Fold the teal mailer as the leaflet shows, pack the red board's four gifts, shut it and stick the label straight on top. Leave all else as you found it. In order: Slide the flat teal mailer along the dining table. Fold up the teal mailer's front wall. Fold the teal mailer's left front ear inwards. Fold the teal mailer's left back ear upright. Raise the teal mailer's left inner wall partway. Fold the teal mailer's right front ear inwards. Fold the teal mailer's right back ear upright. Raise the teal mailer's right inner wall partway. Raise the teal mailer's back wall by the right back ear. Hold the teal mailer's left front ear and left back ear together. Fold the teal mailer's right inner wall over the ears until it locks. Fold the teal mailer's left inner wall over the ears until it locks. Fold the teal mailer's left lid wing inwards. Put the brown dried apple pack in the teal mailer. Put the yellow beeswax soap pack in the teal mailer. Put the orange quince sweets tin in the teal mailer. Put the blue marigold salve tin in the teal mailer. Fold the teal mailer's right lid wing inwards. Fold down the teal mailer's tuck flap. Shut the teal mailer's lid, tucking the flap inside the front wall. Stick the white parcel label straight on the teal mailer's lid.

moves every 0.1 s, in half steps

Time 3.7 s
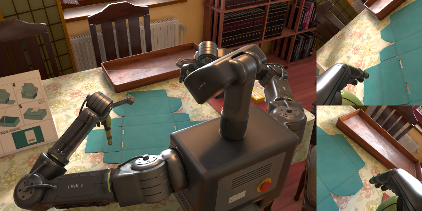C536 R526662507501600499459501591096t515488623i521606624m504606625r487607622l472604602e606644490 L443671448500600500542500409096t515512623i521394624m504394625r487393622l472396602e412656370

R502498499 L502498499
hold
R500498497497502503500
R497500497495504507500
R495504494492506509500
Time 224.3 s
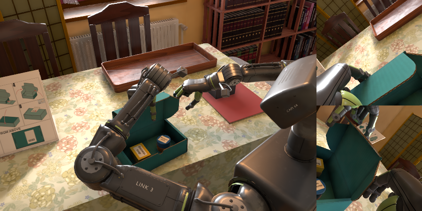C536 R517665477459591505410458512028t515526624i523568625m506569626r490540566l479539560e635636482 L482649450495600507554509416094t514508624i524398626m506399625r490460566l478460559e459628365

R496498493 L502550496
R494498478 L503528492
R493496461 L507514486r500500501
R491502457 L508512485
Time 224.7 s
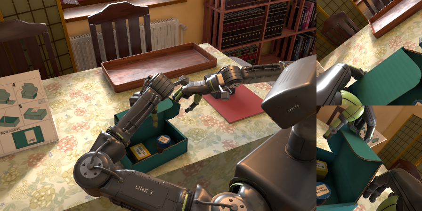C536 R517665473459591505410458512028t515526624i523568625m506569626r490540566l479539560e633636482 L483654448494600508554510416094t514508624i524398626m506399625r490460565l478460559e457631363

R490508461 L508512485
R489510467 L508512485
R489510467i501501500 L508512485i499500499r499499501
R495512473 L510516481i499501499
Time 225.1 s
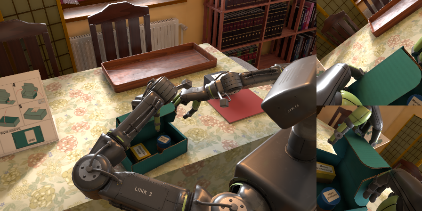C536 R514667465459591505410458513027t515526624i523567625m506569626r490540566l479539560e629638483 L485655446494599508554510416094t514508624i524398626m506399625r490460565l478460559e457632362

R502516475 L513522475i499501499
R507516478i501502500 L514526474i500500499r500499502
R510518481 L513530478i500500498
R511520485i501503500 L510538481i500498498
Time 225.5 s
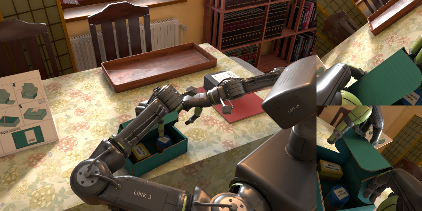C536 R516671460458591505410458512027t515526624i524567625m506569626r490540566l479539560e629641483 L488658440493599510554512417096t514508624i523397625m506397625r490461565l478460559e456634360

R511522488 L507544486r500498503
R518514503 L502536493
R526502520502498499500i500502501e536486492 L497526500i501502501m500505501r499498503
R503492546503488492500 Li501504502m500507502r499498503
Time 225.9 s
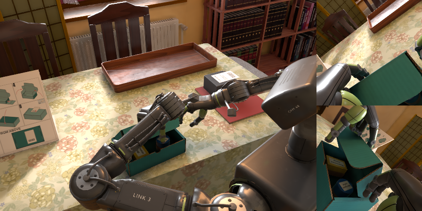C536 R520673461459591506410458512028t515525624i524569625m506569626r490540566l479539560e634641482 L489662439493599510554512417096t514508624i524394623m507393624r490460565l478460560e455636359

R470484569505476485500i499499500 Li500505502m500509502r499498503
R451478580508470482500 Lm500507501
R444474579511468482500 Lm500505501r500499501
R432480559511468482500 Li500500501
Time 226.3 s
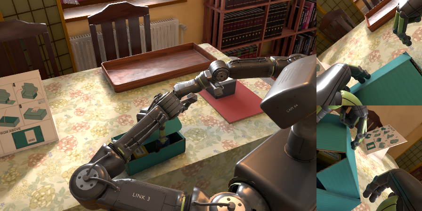C536 R510669480471596503405471488028t515525624i523569625m506569626r490540566l479539560e625632483 L489664439495600508554510416094t515508624i524398625m506399625r490459568l478460560e455637359

R420488536510468481500
R409500508510468481500 Lr500500499
R405508485511468482500
R404512475511468482500 Lm500502500r500501499
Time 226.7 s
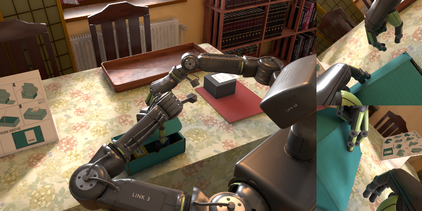C536 R491670480484599504408487463028t515525624i523569625m506569626r490540566l479539560e597632481 L489664439495600508554509416094t515508624i524398626m506400626r490458568l478460560e455637359

R408512474511470482500 Lr500501499
R439508482508480488500
R478502493 Lm500502500r500501499
R501498502 Lm499501500
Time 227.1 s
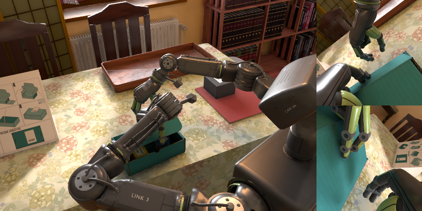C536 R480672477491599507413495452028t515525624i523569625m506569626r490540566l479539560e577633473 L488664439495600508554509416094t515508624i524398626m507399625r490460567l478460560e455637359

hold
hold
Lm500502501
R500508497500502500500 L500498500497502497500
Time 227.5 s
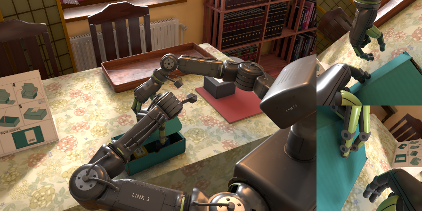C536 R480672477491599507412495452028t515525624i523569625m506569626r490540566l479539560e577633474 L489664439495600508554509416095t515508624i524398626m506398625r490460566l478460560e455637359

R498532491500506500500e504508502 L495498504490506495500
R495552486500508500500 L491498508485508492500t500490500i500508499m500501500
R494560484500510500500 L491498511484510490500t500487500i500510500m500500499
R495550483498508501500 L492498509486508491500t500495501i500501500m500502500
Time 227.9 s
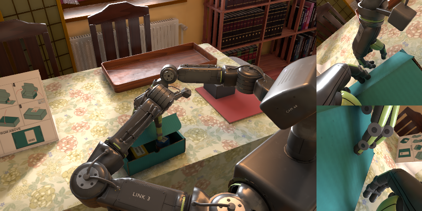C536 R479684474491599507410495458028t515525624i523569625m506569626r490540566l479539560e578636474 L487663441501600498549498413087t515502624i524401625m506399625r490460566l478460560e456636360

R504526480 Lt500493502m500505500r500499499l501500499e502496506
R510506484 L500502503496502498500t500493501i500503502m500510501r500499498l501500498
R508498488 L500504500t500491500i499509501m500508500r500500497
R505498493 L500508500t500491500i500506500r500500498
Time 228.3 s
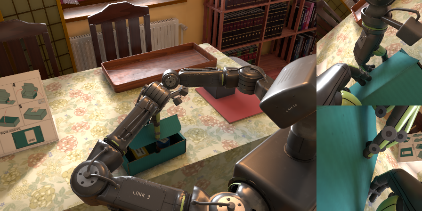C536 R480686472491599507409494459028t515525624i523569625m506569626r490540566l479539560e579637475 L486664441503600495547495412077t515497625i524405626m506406625r490460564l479460558e456636360

Ri501499500 L500512500505500503500l500500499
L502516499512500508500t500496500
L503516497516500510500t500494500i500502500m500504500
L502514499517500507500i500503500m500504500
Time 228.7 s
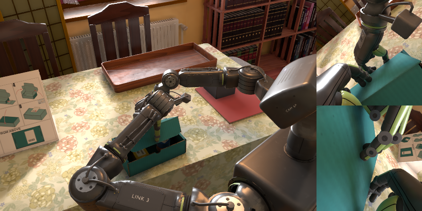C536 R480686472491599507409494459028t515525624i523568625m506569626r490540566l479539560e579637475 L486667442497600504547505412071t515494625i524407626m506408625r490460563l479460557e455638358

L500510500514500507500t500495500i500503500m500504500
L500508500511498506500t500495500i500504500m500504501
Ri501500500 L501506502511498506500t499494500
L501506502510500505500t499494500i500503500m500503500
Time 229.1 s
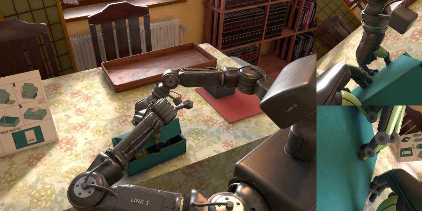C536 R480686472491599507409495459028t515525624i523568625m506569626r490540566l479539560e579637475 L486668442493599513547514413065t515492625i524411626m506412625r490460563l479460557e454640356

L501506502t500493500i500503500m500503500
Ri501499500 L500506500504500502500m500503500
Lt500493499i500502500m500503500
Li500502500m500503500r500500499
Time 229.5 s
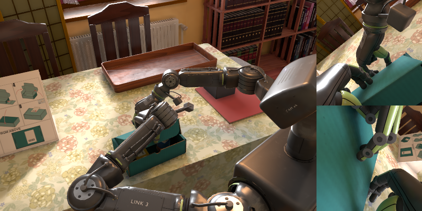C536 R480686472491599507409494459028t515525624i524568625m506569626r490540566l479539560e579637475 L486669442492599515547517413061t515490625i524413626m506413625r490460563l479460557e454642355

Ll500500499
Li500502500
Lm500503500r500499498l500500498
L502504499501500502500t500497500i500501500m500502500r500500499l500500499
L503510497t500499500i499500500m500501500r500500501l500500501
